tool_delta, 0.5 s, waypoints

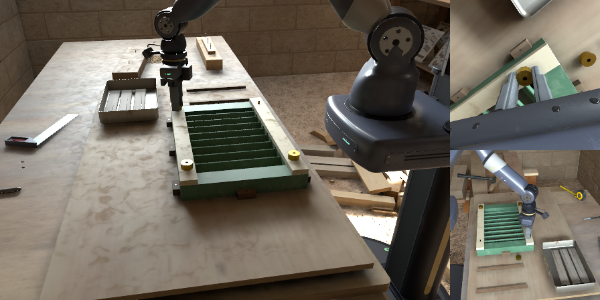R -135 426 1036, 1 100 0, 18 0 98, 23. Base. Camera 520, 0 48 88, 100 0 0

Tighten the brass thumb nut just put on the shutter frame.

R500500500500501626477 B500500500
